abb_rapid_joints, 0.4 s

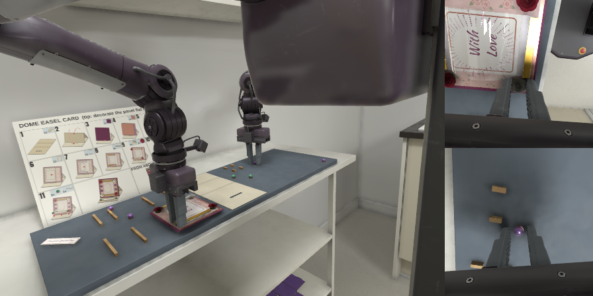R joints 94 43 -126 82 -57 6 25, 520 -299 932, 0 0 -100, -97 -26 0, 21. L joints 84 39 -113 118 -68 -17 78, 348 133 942, 1 0 -100, -100 -2 -1, 18. Torso joints 864. Base. Camera -128 386 1221, 75 -62 -24, -65 -75 -8
T_ROB_R: MoveAbsJ [93.6,43.1,-125.5,82.3,-57.1,6.5,25.3], vmax, fine, tool0;
T_ROB_R: g_MoveTo 21.2;
T_ROB_L: MoveAbsJ [84.2,38.8,-113.2,118.0,-67.9,-16.9,78.2], vmax, fine, tool0;
T_ROB_L: g_MoveTo 18.5;
Set_torso [864.4];
Set_base [0.0,0.0,0.0];

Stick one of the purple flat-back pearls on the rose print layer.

T_ROB_R: MoveAbsJ [93.5,43.0,-125.5,81.9,-57.1,6.7,25.1], vmax, fine, tool0;
T_ROB_R: g_MoveTo 9.2;
T_ROB_L: MoveAbsJ [83.9,38.7,-113.4,117.6,-67.5,-16.9,77.6], vmax, fine, tool0;
T_ROB_L: g_MoveTo 15.1;
Set_base [-0.1,-0.1,0.0];
